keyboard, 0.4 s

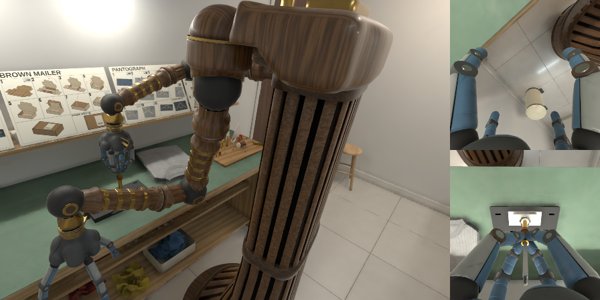R -397 599 935, 0 100 -1, -100 0 -3, 10, tips 0 -15 178, 15 0 179, 0 15 179, -15 0 179. L -361 724 516, 0 100 0, 56 0 83, 195, tips 0 110 179, 110 0 179, 0 -110 179, -110 0 179. Base. Camera 791, 4 45 89, 100 -10 0

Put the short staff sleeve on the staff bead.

R> a1 z5 thumb 0 -15 6 index 21 0 10 middle 0 20 9 ring -21 0 10
